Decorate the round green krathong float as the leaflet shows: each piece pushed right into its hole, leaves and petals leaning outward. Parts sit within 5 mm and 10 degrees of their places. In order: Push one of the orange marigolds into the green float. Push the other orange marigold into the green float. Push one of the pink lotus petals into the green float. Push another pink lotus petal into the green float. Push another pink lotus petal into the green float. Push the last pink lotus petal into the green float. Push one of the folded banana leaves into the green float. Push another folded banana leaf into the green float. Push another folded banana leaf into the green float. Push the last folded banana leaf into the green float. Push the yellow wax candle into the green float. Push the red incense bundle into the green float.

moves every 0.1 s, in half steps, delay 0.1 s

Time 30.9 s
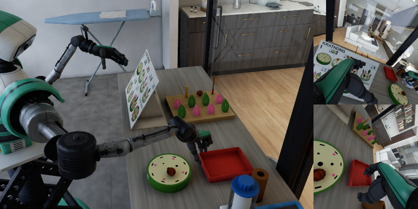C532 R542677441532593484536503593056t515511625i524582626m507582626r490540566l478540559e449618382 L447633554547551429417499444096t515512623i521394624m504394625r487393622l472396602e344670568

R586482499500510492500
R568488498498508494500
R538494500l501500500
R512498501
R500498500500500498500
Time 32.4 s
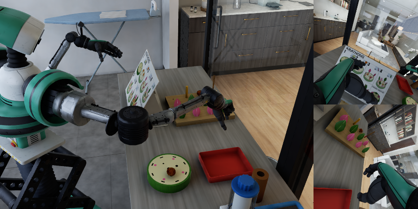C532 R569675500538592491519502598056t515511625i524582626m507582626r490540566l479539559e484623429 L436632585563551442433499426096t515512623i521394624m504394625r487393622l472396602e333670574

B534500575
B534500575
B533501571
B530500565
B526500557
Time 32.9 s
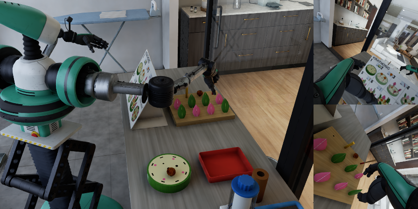C532 R565675570539592501492502600056t515511625i524582626m507582626r490540566l479539559e503623478 L414633616576551461455499411096t515512623i521394624m504394625r487393622l472396602e318670577

B522500547
B516499535
B510499522
B504500509
hold
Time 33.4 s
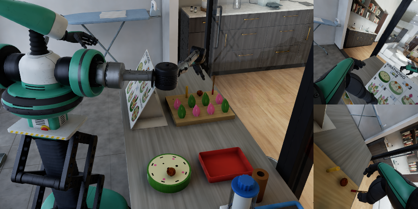C532 R558675599539592506481502598056t515511625i524582626m507582626r490540566l479539559e506623500 L403633627580551470465499406096t515512623i521394624m504394625r487393622l472396602e312670577

hold
hold
hold
hold
hold
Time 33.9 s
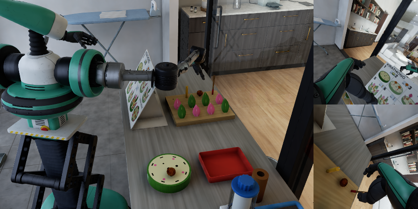C532 R558675598539592506481502598056t515511625i524582626m507582626r490540566l479539559e506623499 L403633626580551470465499406096t515512623i521394624m504394625r487393622l472396602e312670577

hold
R498516499
R497536500
R499554502
R499562502
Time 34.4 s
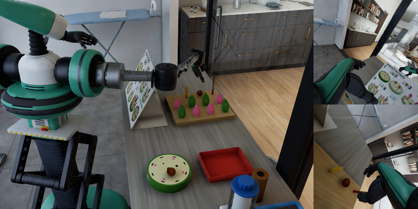C532 R558681598539592506481502598056t515511625i524582626m507582626r490540566l479539559e506624500 L403633626580551470465499406096t515512623i521394624m504394625r487393622l472396602e312670577

R498560499500498500500
R498548499
R500526500
hold
hold
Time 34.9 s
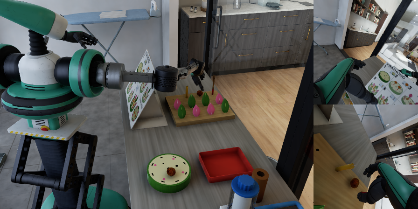C532 R558692598539592506480502598056t515511625i524582626m507582626r490540566l479539559e506627502 L403633626580551470465499406096t515512623i521394624m504394625r487393622l472396602e312670577

hold
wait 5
R499498502e500492500
Re502486504
hold
Re500488500
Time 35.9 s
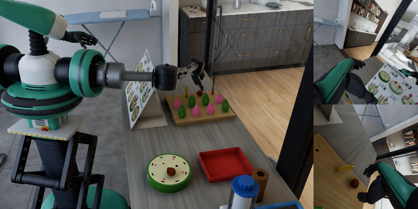C532 R558691598539592506480502598056t515511625i524582626m507582626r490540566l479539559e506625502 L403633626580551470465499406096t515512623i521394624m504394625r487393622l472396602e312670577

hold
Re502488504
hold
R500496500e502488504
Re502490504
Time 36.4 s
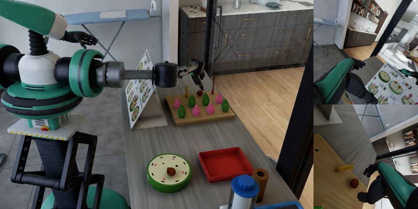C532 R558692598538592506480502598056t515511625i524582626m507582626r490540566l479539559e506622503 L403633626580551470465499406096t515512623i521394624m504394625r487393622l472396602e312670577

hold
R500500500
hold
hold
hold
R500516500501500498500t500505500i500495500m500494500
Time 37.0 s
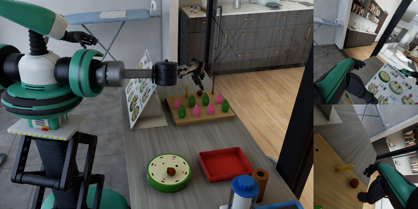C532 R558692598538592506480502598056t515511625i524582626m507582626r490540566l479539559e506622503 L403633626580551470465499406096t515512623i521394624m504394625r487393622l472396602e312670577

R502532501
R502540501i500495500
R500540500t500504500i500494500m500494500
R500534500t500504500i500494500m500494500
R500526500t500504500i500494500m500494500
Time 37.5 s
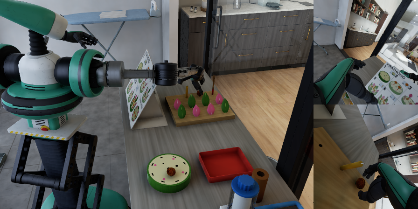C532 R558701598539592507480502598041t515517625i524573626m507573626r490540566l479539560e506624506 L403633626580551470465499406096t515512623i521394624m504394625r487393622l472396602e312670577

R501514498t500504500i500493500m500494500
Rt500505500i500493500m500494500
Rt500505500i500493500m500494500
Rt500505500i500493500m500494500
Rt500505500i500493500m500494500
